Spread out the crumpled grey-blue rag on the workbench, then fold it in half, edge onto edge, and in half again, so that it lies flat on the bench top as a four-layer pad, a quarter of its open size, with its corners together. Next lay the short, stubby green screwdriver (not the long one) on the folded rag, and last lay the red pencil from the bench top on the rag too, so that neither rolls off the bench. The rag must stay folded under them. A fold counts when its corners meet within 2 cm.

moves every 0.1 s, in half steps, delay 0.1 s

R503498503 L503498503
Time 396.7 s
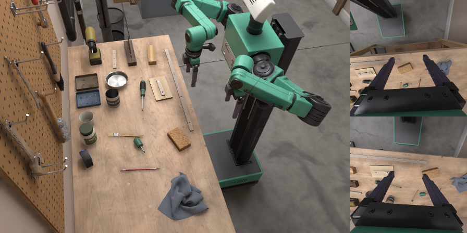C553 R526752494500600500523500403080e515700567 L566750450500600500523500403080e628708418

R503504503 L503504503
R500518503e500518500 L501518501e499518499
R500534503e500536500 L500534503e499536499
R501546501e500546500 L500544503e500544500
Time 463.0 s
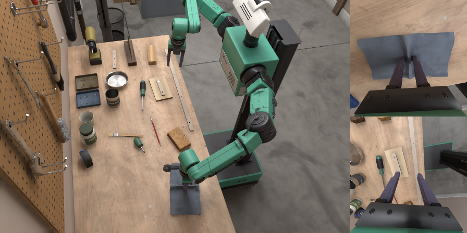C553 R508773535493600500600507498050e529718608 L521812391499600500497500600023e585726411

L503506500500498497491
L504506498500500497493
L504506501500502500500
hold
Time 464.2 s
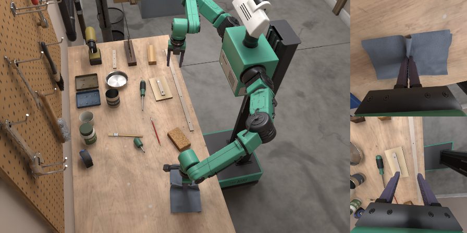C553 R508773535493600500600507498050e530718608 L521812390500600500499500600003e586726411

hold
L501494501
L501486501497500500500
L501476501494500500500
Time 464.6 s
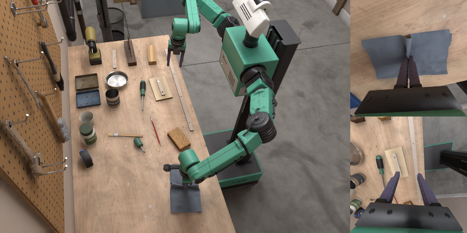C553 R508773535493600500600507498050e530718608 L521812390500600500499500600003e586726411

L503462503493500499500
L503448503492500500500
L503432503489500500500
L504420501487500499500
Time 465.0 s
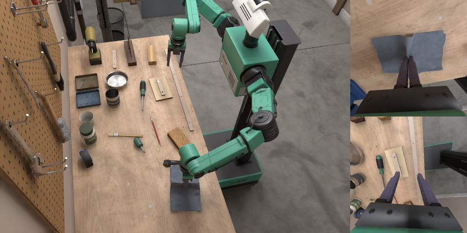C553 R508773535493600500600507498050e530718608 L521804390499600495499505600003e589723411

L504418493486500498500e509478505
L502424483487500499500
L503438470
L503450462496500499500
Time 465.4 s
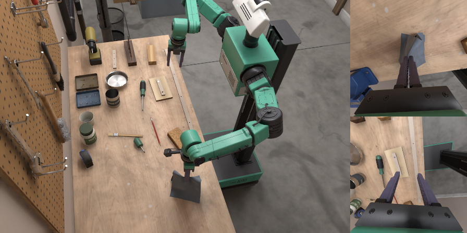C553 R508773535493600500600507498050e530718608 L521787388499599485499515599003e592719412

L502466458
L502480458500500500500
L502490466503500500500
L502496477
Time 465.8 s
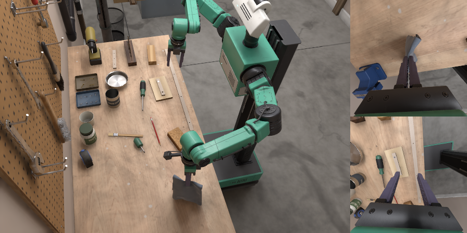C553 R508773535493600500600507498050e530718608 L522779379500599485499515599003e589717413

L503498489
hold
hold
hold
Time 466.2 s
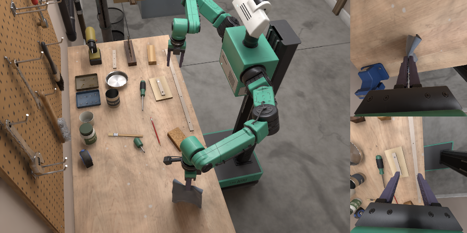C553 R508773535493600500600507498050e530718608 L522779375500599486500514599003e588717413

hold
hold
hold
hold
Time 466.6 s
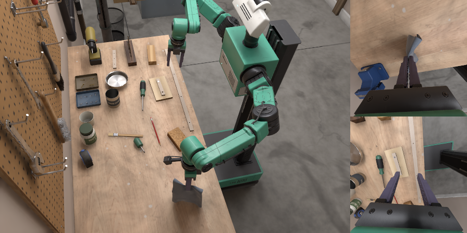C553 R508773535493600500600507498050e530718608 L522779375500599486500514599003e588717413

hold
hold
hold
L501498501
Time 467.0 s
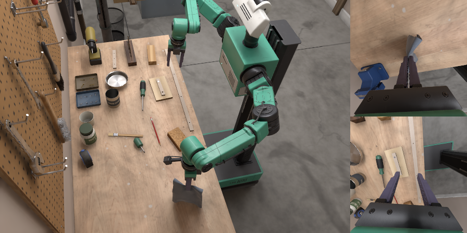C553 R508773535493600500600507498050e530718608 L522779376500599486500514599003e588717413

hold
hold
hold
L502512521503500500500
L501528540507500501500
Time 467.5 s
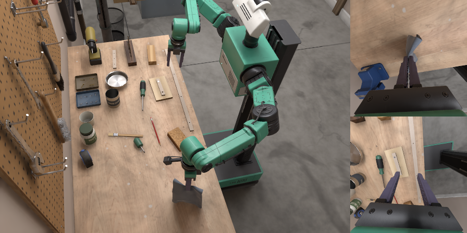C553 R508773535493600500600507498050e530718608 L522779375500599486500514599003e588717413

L501526551
L501518557
L503514561
L503512561
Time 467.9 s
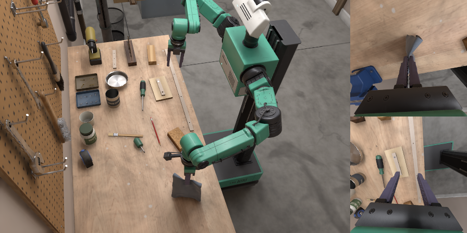C553 R508773535493600500600507498050e530718608 L521785385500599488500512599003e591718413

L502510559
L502512559
L501518557497500500500e499504499
L501524554492500500500
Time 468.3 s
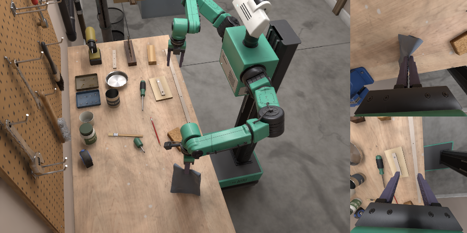C553 R508773535493600500600507498050e530718608 L521788398500599488499512599003e593718413

L503532547484500499500
L501538540479500499500
L501542537477500501500
L502540535477500501500
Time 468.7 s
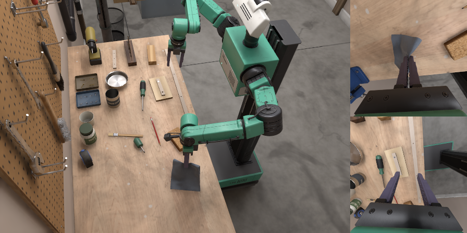C553 R508773535493600500600507498050e530718608 L521795408501597477499523597003e590716414

L501532531480500501500
L501526525483500500500
L502520521483500500500
L502516518484500502500
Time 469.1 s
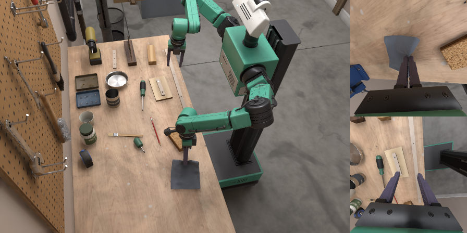C553 R508773535493600500600507498050e530718608 L521803415501593462499538593003e580712417

L502514518486500500500
L502514518486500500500
L502514518486500500500e459504519
L502512516487500499519e468508514
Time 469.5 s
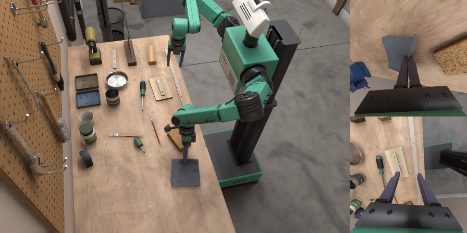C553 R508773535493600500600507498050e530718608 L521807419500588452499548588003e571709422

L502504513e482510505
L502496510497500500500e497508497
L503492511e500506497
L502492518e496506499
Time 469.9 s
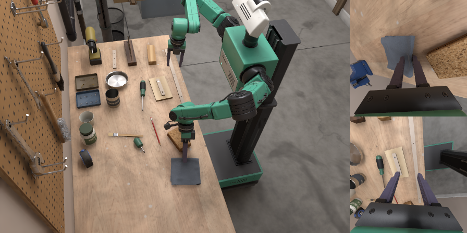C553 R508773535493600500600507498050e530718608 L521809421501585447499553585022e567711424

L502494524
L502490527
L502474527
L501456523e511492497
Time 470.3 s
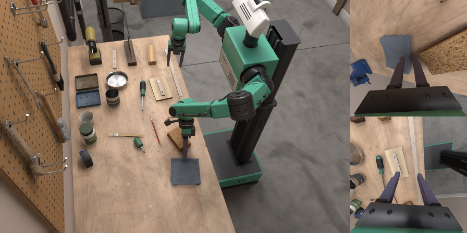C553 R508773535493600500600507498050e530718608 L521807426501585447499553585022e566711424

L502442513e524496487
L503438503e528492488
L503460500
L501486501500500500500
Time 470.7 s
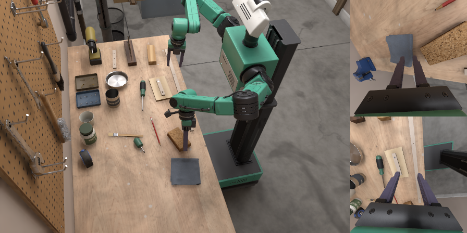C553 R508773535493600500600507498050e530718608 L521796429500585447499553585022e571709423

hold
hold
hold
hold
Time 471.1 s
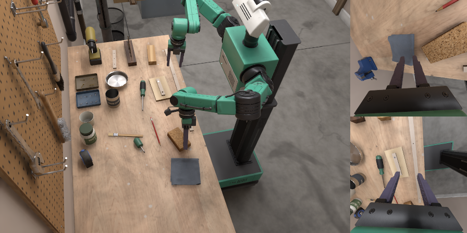C553 R508773535493600500600507498050e530718608 L521794429500585447499553585022e571709423

L504500498
hold
hold
hold
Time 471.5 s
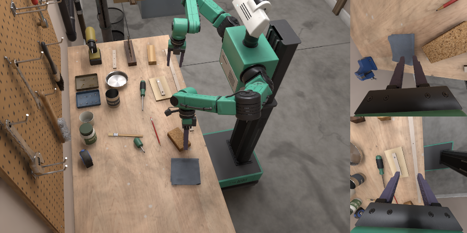C553 R508773535493600500600507498050e530718608 L521794429500585447499553585022e571709422

L500502497506486508504
L500506494513470518510
L500510492518456525500
L500512492519448526507
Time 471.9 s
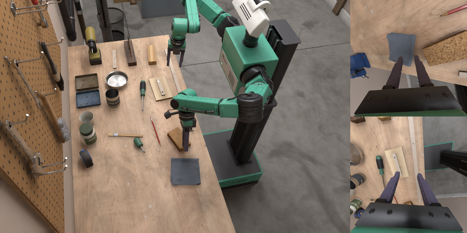C553 R508773535493600500600507498050e530718608 L521795428501588453482547587032e573710421

L500512492520444525500
L498512490522442523506
L498512490522442521500
L500512492520442519506
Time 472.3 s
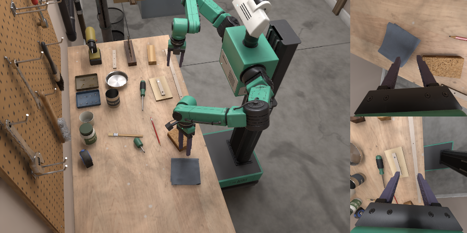C553 R508773535493600500600507498050e530718608 L520798426501595468439526575045e579715416

L500512492520442516500e524530484
L500512492522442515506
L498512490523440511500
L498512490521440509506
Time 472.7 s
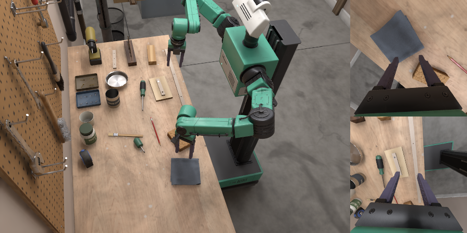C553 R508773535493600500600507498050e530719608 L520801424500599484410507543057e585721413

L498516493520444505500
L500520494517450502500
L500524497510468501500
L500528500504488501500
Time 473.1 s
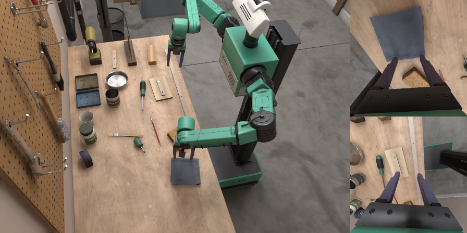C553 R508773535493600500600507498050e530718608 L519806422500600499400500504063e587724411

L501526501
L501524501
L501514501
hold
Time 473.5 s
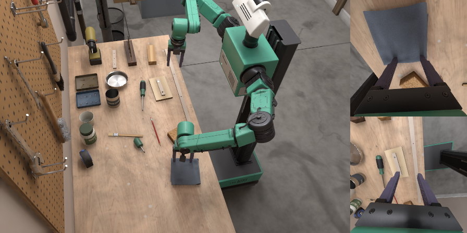C553 R508773535493600500600507498050e530718608 L519812422500600500400500502063e586726411

L502498504
L502498507500502500500e494490503
L502500510500504500500
L503500511500506500500
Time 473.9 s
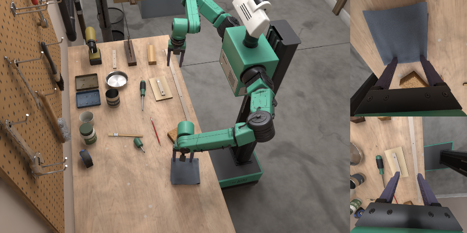C553 R508773535493600500600507498050e530718608 L519812423500600500400500503063e585725412

L503498511
L502498510500504500500
L502500507
L503500506500502500500
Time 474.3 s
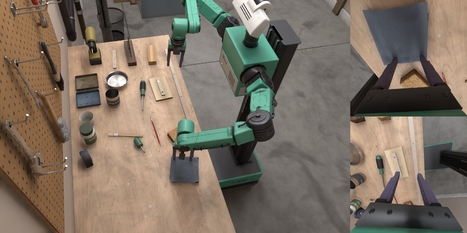C553 R508773535493600500600507498050e530718608 L519812425500600500400500506063e585724412

hold
L501496501
L501484501
L501468501
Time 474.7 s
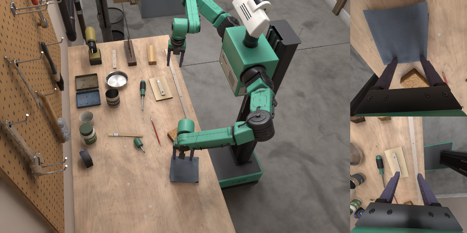C553 R508773535493600500600507498050e530718608 L519811425500600500400500507063e585724412

L503446503
L503430503
L501434501
L501450501
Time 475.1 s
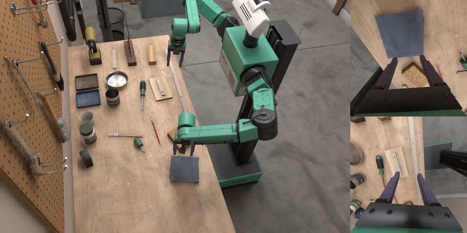C553 R508773535493600500600507498050e530718608 L519799425499600500400499507063e588722412

L501472501
L501490501
hold
hold
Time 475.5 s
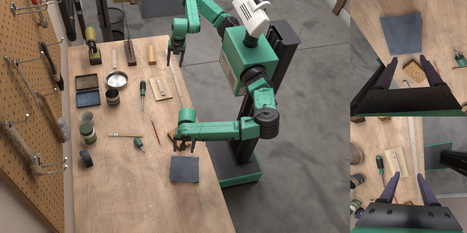C553 R508773535493600500600507498050e530718608 L519794425500600500400500507063e589721412

L501502501500518500497
L501506501499536499491
L501510501497550500500
L501514501497558500495
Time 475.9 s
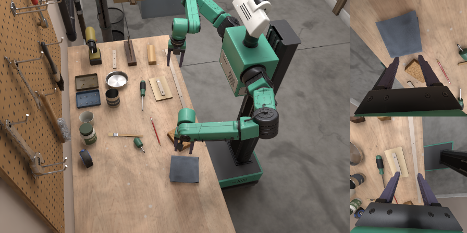C553 R508773535493600500600507498050e530718608 L519795425500600499403501525054e588720412

L503514500497562500500
L503512500499562499494e497510497
L501514501499562499500
L501514501499562499495
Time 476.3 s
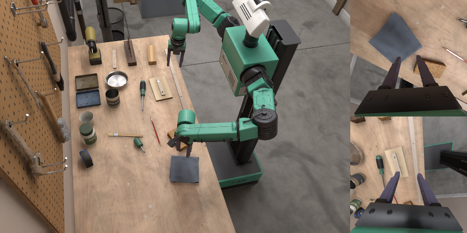C553 R508773535493600500600507498050e530718608 L519799425500600498425502566043e588722412

L501514501499562499500
L501512501497562500495
L503512500496562499500
L503514500497562497495
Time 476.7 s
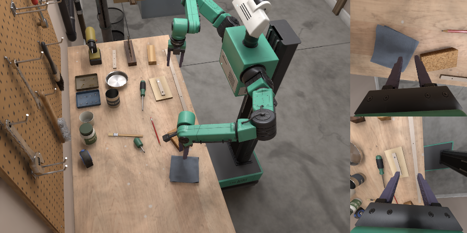C553 R508773535493600500600507498050e530718608 L519802425500600496463504593033e587722412

L501518501500558497500
L501522501499550499500
L501524501499530499500
L503526503
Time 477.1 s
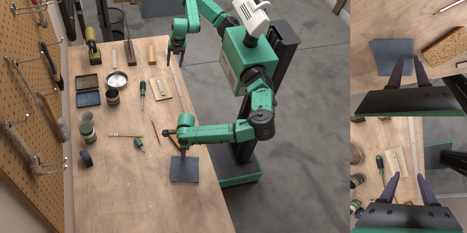C553 R508773535493600500600507498050e530718608 L519807425500600495503506600028e586723412

L503526503
L501522501
L501512501
L501504501500498500496
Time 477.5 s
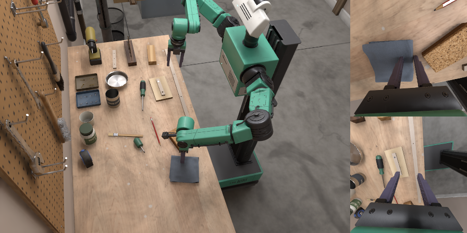C553 R508773535493600500600507498050e530718608 L519812425500600495505505600028e583724412

hold
L503500503500498500492
L503500506
L502500507500500500496
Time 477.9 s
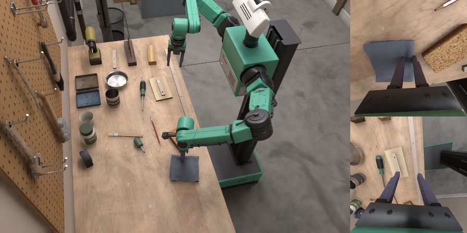C553 R508773535493600500600507498050e530718608 L519812425500600494503506600020e583724412

hold
L503500506
L503500506501502501500
L503500503
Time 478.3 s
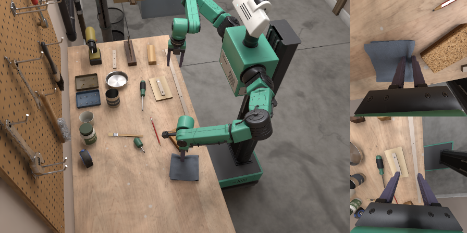C553 R508773535493600500600507498050e530718608 L519812426500600494504506600016e583723412

hold
hold
L502478504
L502454507500500500508
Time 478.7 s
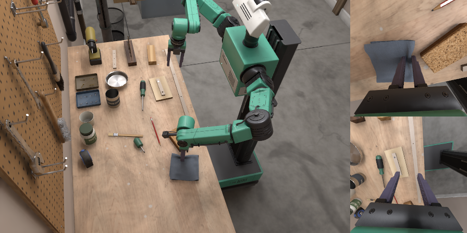C553 R508773535493600500600507498050e530718608 L519812426500600495505505600016e583724412

L503426506
L504406504500500500526
L503400503
L501404501499500499508
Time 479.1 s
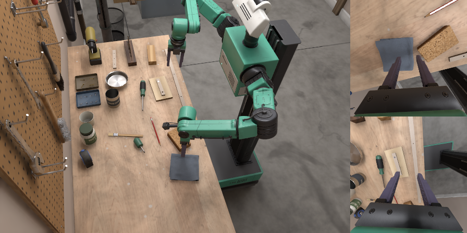C553 R508773535493600500600507498050e530718608 L519795427499600495505505600042e588721412

L501422501
L501446501
L501472501
hold
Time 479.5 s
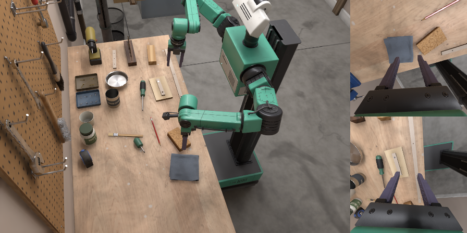C553 R508773535493600500600507498050e530718608 L519780427499600494505506600050e589716413

L503498500
hold
hold
L503498500
L503496494501498501500
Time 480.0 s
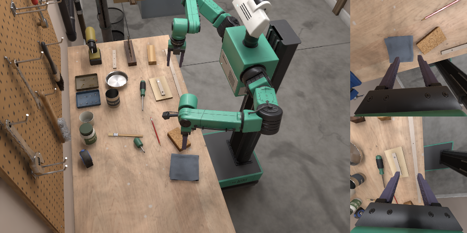C553 R508773535493600500600507498050e530718608 L519780427500600494505506600050e589716414

L504494484503496503500
L506494473504496504500e514504497
L508492466506494506500e520504497
L509492459507494507500e524510495
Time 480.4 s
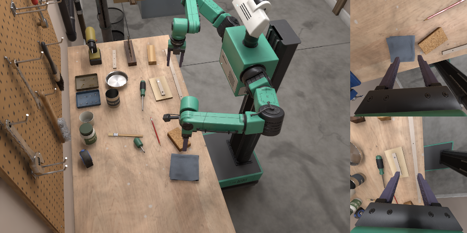C553 R508773535493600500600507498050e530718608 L519779423498600496503504600050e592717413

L512494456509494508500e527514495
L512496453510494510500e528520494
L513500452513494510500e527530492
L513506454514496511500e528532494
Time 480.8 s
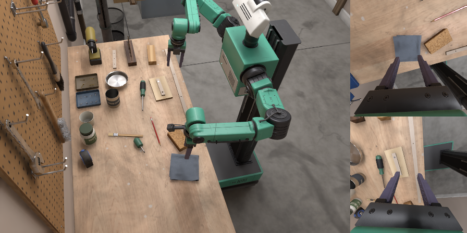C553 R508773535493600500600507498050e530718608 L521778413492600503498496600050e598721411

L513512460517498514500e530536495
L509518467519500515500e524544495
L501526476519504515500e513548495
L493530487520508516500e501554496
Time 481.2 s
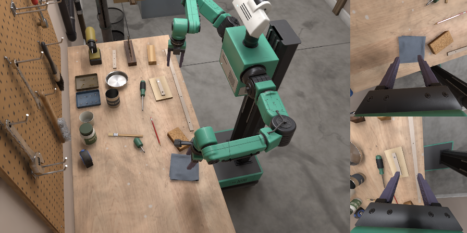C553 R508773535493600500600507498050e530718608 L523781404481597517497482598050e604730410

L482534502522512518500e494558497
L471536516520518519500e482558499
L458534529518524522500e469554501
L447532541515528522500e458552504
